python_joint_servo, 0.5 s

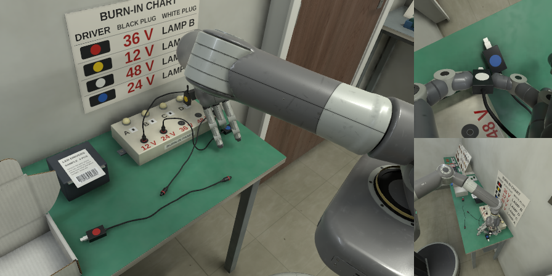R joints -24 78 -61 83 30 75 155, 607 -201 32, -24 -23 -94, -78 62 5, 21, tips 0 -25 157, 30 100 174, 0 20 160, -30 106 171. Torso joints 790. Base. Camera 137 560 754, 42 -61 -67, -78 -62 8
arm.servo_j([-0.416, 1.368, -1.072, 1.444, 0.528, 1.307, 2.704])
arm.gripper.move(0.021)
arm.move_thumb(0.000, -0.025, 0.157)
arm.move_index(0.030, 0.100, 0.174)
arm.move_middle(0.000, 0.020, 0.160)
arm.move_ring(-0.030, 0.106, 0.171)
torso.move(0.790)
base.move(0.000, 0.000, 0.000)

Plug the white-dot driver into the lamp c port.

arm.servo_j([-0.432, 1.282, -1.108, 1.479, 0.461, 1.359, 2.658])
arm.gripper.move(0.005)
arm.move_thumb(0.000, -0.013, 0.152)
arm.move_index(0.030, 0.097, 0.175)
arm.move_middle(0.000, 0.001, 0.150)
arm.move_ring(-0.030, 0.109, 0.170)
